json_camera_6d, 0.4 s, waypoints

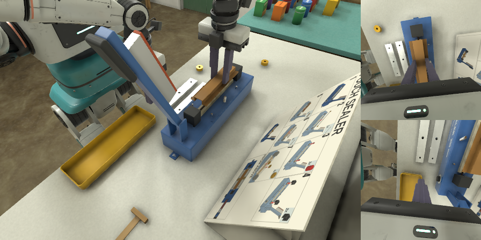R -92 -66 701, 6 66 75, 79 42 -44, 0. L 122 -134 705, 7 66 75, 79 42 -45, 29. Camera 1385, -6 -66 -75
{"right": {"position": [-0.092, -0.066, 0.701], "rotation": [0.608, -0.622, 0.493, 0.791, 0.424, -0.441], "gripper": 0.000}, "left": {"position": [0.122, -0.134, 0.705], "rotation": [0.610, -0.621, 0.493, 0.790, 0.421, -0.446], "gripper": 0.029}}

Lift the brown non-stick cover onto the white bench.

{"right": {"position": [-0.092, -0.066, 0.701], "rotation": [0.612, -0.618, 0.493, 0.788, 0.428, -0.442], "gripper": 0.000}, "left": {"position": [0.136, -0.202, 0.738], "rotation": [0.605, -0.623, 0.495, 0.794, 0.422, -0.439], "gripper": 0.027}}
